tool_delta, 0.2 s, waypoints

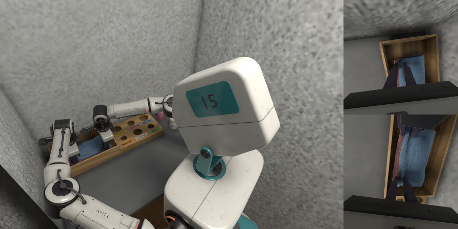R -307 805 658, -13 98 16, -56 -21 80, 19. L -434 804 569, -16 98 14, -55 -21 81, 20. Base. Camera 1666, 3 66 75, 100 -4 0

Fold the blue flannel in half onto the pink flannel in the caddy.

R499499500500500500507 L499498500498500500506 B500500500
